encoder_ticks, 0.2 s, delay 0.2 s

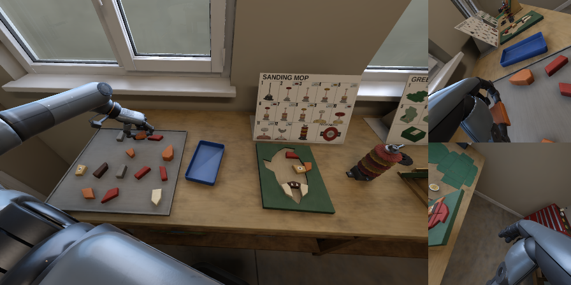R joints 130 88 -122 51 -96 109 -113, 489 -586 1219, -12 21 -97, -13 -97 -19, 96, tips 17 -13 122, 29 106 123, 6 107 125, -18 107 121. L joints -3 87 -7 90 120 -58 -62, 476 507 858, 0 1 -100, -64 76 1, 22, tips 17 -20 108, 26 -72 109, 6 -45 64, -14 -43 57. Torso joints 624. Base. Head 22 48. Camera 123 30 1377, 62 25 -74, 37 -93 0
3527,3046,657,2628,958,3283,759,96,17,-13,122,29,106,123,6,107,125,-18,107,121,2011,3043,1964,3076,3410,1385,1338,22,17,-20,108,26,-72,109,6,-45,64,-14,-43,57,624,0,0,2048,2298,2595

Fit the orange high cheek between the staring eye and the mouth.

3526,3046,657,2628,959,3283,759,96,17,-13,122,29,106,124,6,107,125,-18,107,121,2163,2966,1854,3190,3278,1379,1448,7,18,-25,107,26,-68,108,6,-45,64,-14,-43,57,624,0,0,2048,2297,2595
